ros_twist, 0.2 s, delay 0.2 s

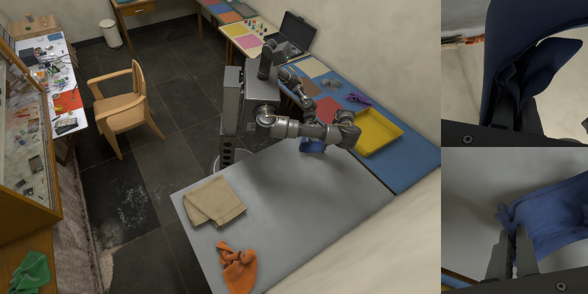R 530 -118 877, 0 1 -100, -97 25 0, 6. L 401 -104 899, -24 -96 -14, 86 -28 43, 5. Base. Camera -115 -977 2038, -3 56 -83, 100 7 1

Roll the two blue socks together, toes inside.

right_twist: {linear: {x: -0.002, y: 0.004, z: 0.007}, angular: {x: 0.00, y: 0.00, z: 0.00}}
right_gripper: {position: 0.005}
left_twist: {linear: {x: 0.000, y: 0.000, z: 0.000}, angular: {x: 0.13, y: 0.63, z: 0.10}}
left_gripper: {position: 0.005}
cmd_vel: {linear: {x: 0.000, y: 0.000}, angular: {z: 0.00}}
